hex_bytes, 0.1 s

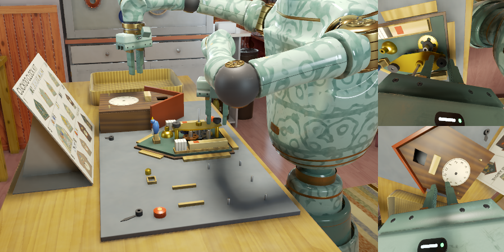R -175 301 1269, 0 100 0, -69 0 -73, 21. L 77 398 1065, 0 100 1, 99 0 -17, 34. Base. Camera 475, 0 36 93, 100 1 0

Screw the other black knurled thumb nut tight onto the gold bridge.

800800800800800800CE38047FE7EA7FA7F97C5B17800800800
